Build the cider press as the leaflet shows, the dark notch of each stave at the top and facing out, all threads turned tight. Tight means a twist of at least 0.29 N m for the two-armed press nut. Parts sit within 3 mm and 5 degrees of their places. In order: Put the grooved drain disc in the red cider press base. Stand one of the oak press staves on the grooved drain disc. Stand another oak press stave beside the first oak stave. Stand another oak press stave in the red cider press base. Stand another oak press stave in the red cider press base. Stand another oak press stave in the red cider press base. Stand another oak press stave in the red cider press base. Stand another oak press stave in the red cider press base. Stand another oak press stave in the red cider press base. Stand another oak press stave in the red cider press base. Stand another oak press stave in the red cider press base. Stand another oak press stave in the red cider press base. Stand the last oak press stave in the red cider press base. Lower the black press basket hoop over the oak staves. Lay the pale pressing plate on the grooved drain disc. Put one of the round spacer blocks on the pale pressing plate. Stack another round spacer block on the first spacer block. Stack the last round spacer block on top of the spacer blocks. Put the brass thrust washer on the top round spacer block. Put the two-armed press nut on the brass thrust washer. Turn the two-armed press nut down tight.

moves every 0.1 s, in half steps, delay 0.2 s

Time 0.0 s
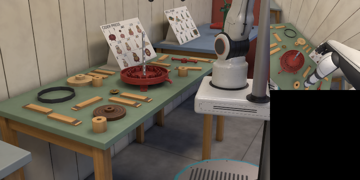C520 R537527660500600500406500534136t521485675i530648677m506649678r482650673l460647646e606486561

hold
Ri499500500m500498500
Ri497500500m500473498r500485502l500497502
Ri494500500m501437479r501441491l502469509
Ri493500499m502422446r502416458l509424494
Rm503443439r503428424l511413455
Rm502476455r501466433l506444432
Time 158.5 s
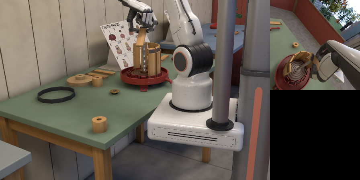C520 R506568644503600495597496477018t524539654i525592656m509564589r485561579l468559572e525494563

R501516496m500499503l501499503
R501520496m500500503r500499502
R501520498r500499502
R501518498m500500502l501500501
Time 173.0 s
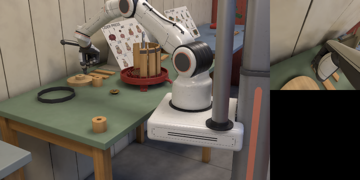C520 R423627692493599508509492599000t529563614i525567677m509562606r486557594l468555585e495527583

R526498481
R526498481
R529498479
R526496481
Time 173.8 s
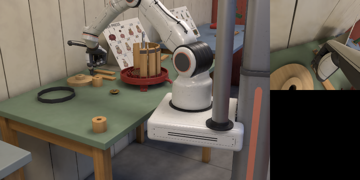C520 R433627684493599509509492599000t529563614i525567677m509562606r486557594l468555585e501516579

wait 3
R502496499
hold
hold
R501498498
hold
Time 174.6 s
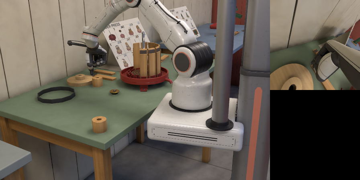C520 R433627684493599508509492599000t529563614i525567677m509562606r486557594l468555585e501516579

R498488499
R493472502
R493454504
R498444501
R500440500
R500436500
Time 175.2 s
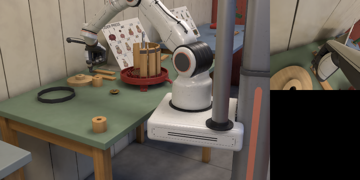C520 R432622685493599508509492599000t529563614i525567677m509562606r486557594l468555585e501515578

R502436499
R502434499
R501430498
R500426500
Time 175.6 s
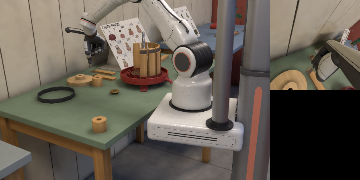C520 R432609685493599508509492599000t529563614i525567677m509562606r486557594l468555585e504511575

R501428498
R502424499
R502422499
R500420500
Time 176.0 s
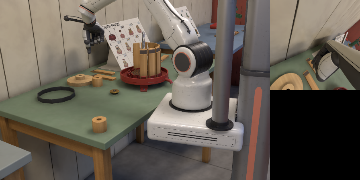C520 R432594685493599508509492599000t529563614i525567677m509562606r486557594l468555585e506507573

R500416500
R501416498
R502420499
R502434499
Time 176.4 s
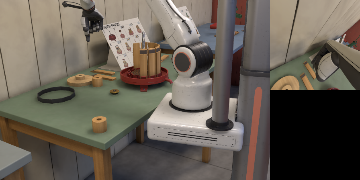C520 R432577685493599508509493599000t529563614i525567677m509562606r486557594l468555585e508505571

R502456499
R501478498
hold
hold
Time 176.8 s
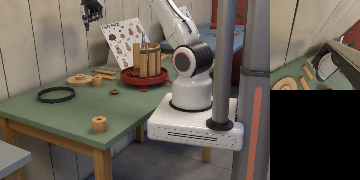C520 R432563685493599508509493599000t529563614i525567677m509562606r486557594l468555585e508504570

hold
Rt500501503i499505502
Rt499498524i497524506
Rt496475554i497547506
Rt493435558i498561501l501500500
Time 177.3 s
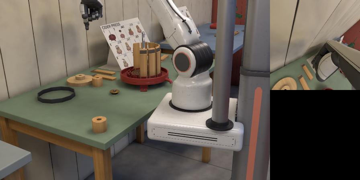C520 R432563685493599508509493599000t529563614i524568677m509562606r486557594l468555585e508505570

Rt494430537i499554495
Rt496449509i500535494
Rt499477497i500522494l501500500
Rt499490498
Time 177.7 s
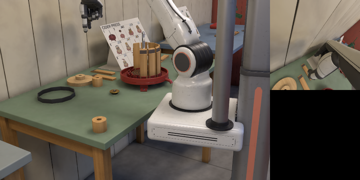C520 R432563685493599508509493599064t523508678i521626682m509562606r486557594l469555585e508505570

hold
Ri500507498
hold
R502494499t500505501i500497500
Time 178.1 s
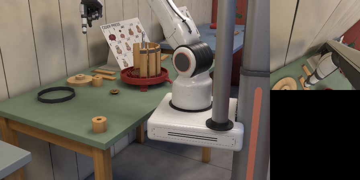C520 R432563685493599508509493599096t521484675i521642678m509562606r486557594l469555585e508505570

R502488499t500511501i500488501
R502482499t500515501i500490501
R502476499t500513500i500490500
R505478497500504500500t500512500i500489500
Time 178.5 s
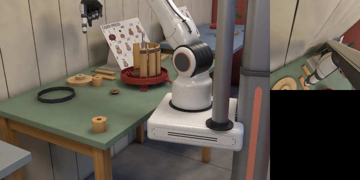C520 R432562685493599508509493599090t521490676i521640678m509562606r486557594l469555585e508505570

R508486494498506499500t500513500i500488500
R510500493496508499500t500514500i500488500
R512512493496510499500t500512500i500488500
R513524491496512499500t500510498i500488495
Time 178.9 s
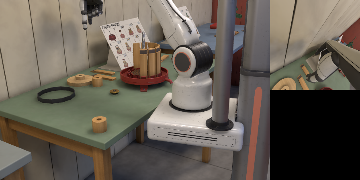C520 R433558685493599507511493599066t521506677i522625678m509562606r486557594l469555585e508505570

R515534490496512499500t500509493i500488488
R518542489496514499500t500510486i501488480
R520546487496514499500t501508485i501494488
R521548485494514498500t500503492i501497491
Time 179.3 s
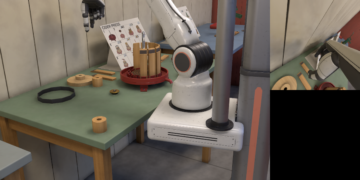C520 R435562683494600505518496598045t522520676i522611675m509562606r486557594l469555585e508505570

R521550485495516496500t501504491i500500499
R520554487497516497500t501503495i501498497
R518554487499514498500t502502496i500499498
R521552485499512498500t501501499
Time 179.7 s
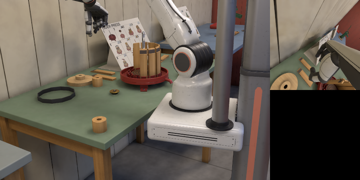C520 R440574680495600502531499595031t522529660i523602658m509562606r486557594l469555585e508505570

R521552485499512498500t500500499
R521552485499514498500
R519552485499512498500
R519554485499512498500
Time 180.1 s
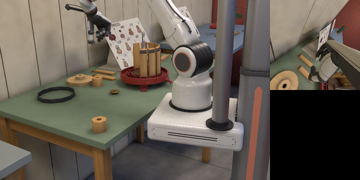C520 R444586678497600502540500592028t524532656i523601656m509562606r486557594l469555585e507505570

R519554485499512496500
R519554485501510496500
R518550487501510498500
R518552487501510498500
